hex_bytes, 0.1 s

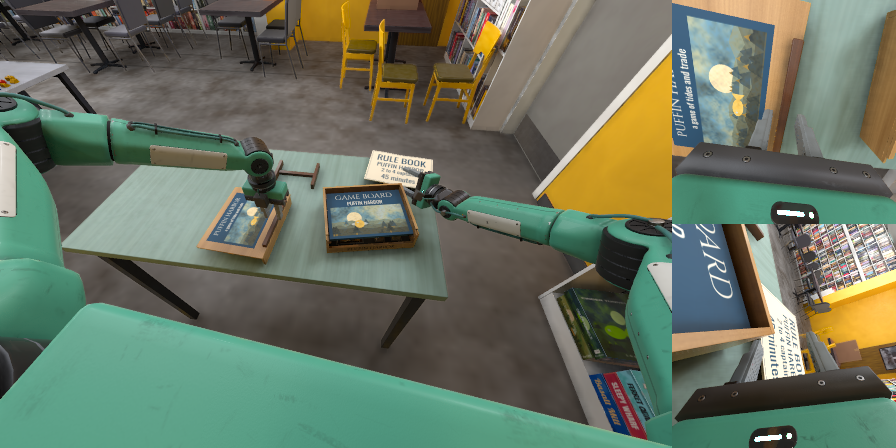R 242 568 655, -50 24 83, 9 -94 33, 59. L -191 557 482, 0 100 0, 98 0 -19, 31. Base. Camera 642, 0 78 62, 100 0 0

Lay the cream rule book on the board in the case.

7E57AA818800800800771800800800800800800B81800800800
